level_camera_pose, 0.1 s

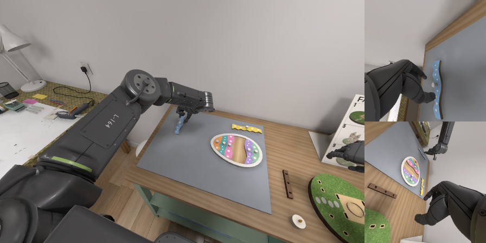R 472 373 201, 27 90 35, -73 -5 68, 25, tips 13 13 104, 13 65 105, 5 37 62, -8 34 55, -18 33 50. L 0 506 527, -36 93 -12, 42 4 -91, 24, tips 12 -14 104, 12 -65 106, 5 -37 62, -8 -34 55, -18 -33 50. Base. Camera 562, 0 71 71, 100 0 0
R618593300527590535427495568025t500500500i500500500m500500500r500500500l500500500 L500626382464593488542504409024t500500500i500500500m500500500r500500500l500500500 B500500500

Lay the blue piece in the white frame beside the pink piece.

L497628384461591486543505410024l500500499
